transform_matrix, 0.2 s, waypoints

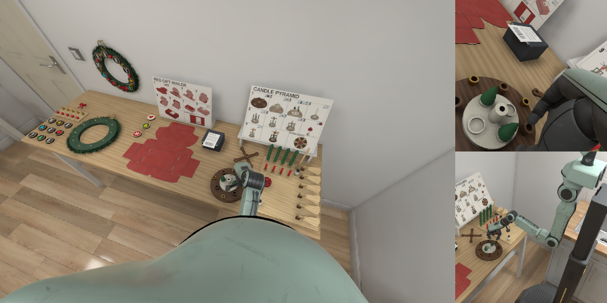R 535 98 98, 2 1 -100, 90 45 2, 19, tips 19 30 148, 20 84 150, 8 52 87, -14 49 78. Base. Camera 100 23 936, 57 18 -80, 30 -95 0
matrix: -0.445 0.895 0.018 0.535 0.895 0.445 0.005 0.098 -0.003 0.018 -1.000 0.098; gripper: 0.019; thumb: 0.019 0.030 0.148; index: 0.020 0.084 0.150; middle: 0.008 0.052 0.087; ring: -0.014 0.049 0.078
base: 0.000 0.000 0.000

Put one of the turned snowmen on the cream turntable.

matrix: -0.499 0.866 0.009 0.530 0.866 0.499 0.003 0.056 -0.002 0.010 -1.000 0.099; gripper: 0.020; thumb: 0.019 0.029 0.148; index: 0.019 0.084 0.150; middle: 0.008 0.053 0.089; ring: -0.014 0.049 0.079
